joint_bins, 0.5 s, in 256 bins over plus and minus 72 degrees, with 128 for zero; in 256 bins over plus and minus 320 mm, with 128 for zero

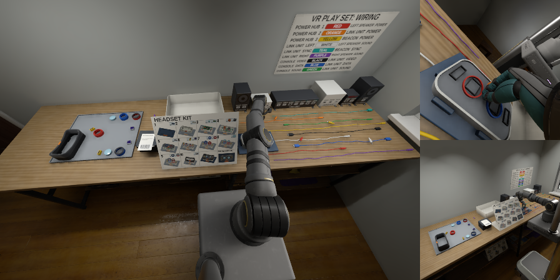R joints 7 88 -46 26 32 108 154, 493 -180 837, 0 -1 -100, -100 0 0, 0, tips 12 37 105, 18 44 106, 4 45 105. Torso joints 577. Base. Head -5 55. Camera 9 153 1539, 57 -5 -82, -9 -100 0

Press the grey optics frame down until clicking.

125 124 128 135 127 127 126 0 128 128 128 128 129 128 128 128 128 128 128 128 128 128 128
